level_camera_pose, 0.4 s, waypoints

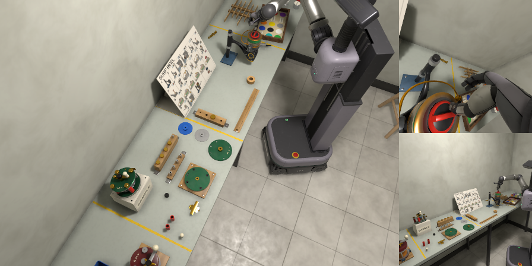R 297 1251 1392, 0 100 0, -33 0 94, 44, tips 17 12 104, 20 69 105, 5 69 105, -8 34 56. Base. Camera 1515, 0 87 50, 100 0 0
R574813598500600500467500594044t500500500i500500500m500500500r500500500 B500500500

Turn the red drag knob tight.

R578813592500600501466500594043t492500500
